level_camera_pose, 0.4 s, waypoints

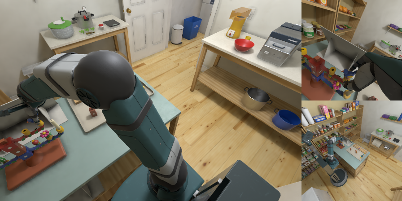R -500 506 341, -20 95 -22, -69 3 72, 21, tips 15 22 125, 16 72 126, 6 44 74. Base. Head -40 49. Camera 776, 0 75 66, 100 0 0
R375626335480595478431503572021t500500500i500500500m500500500 B500500500 E500500

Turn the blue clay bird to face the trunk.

R374626335528592472425539553022
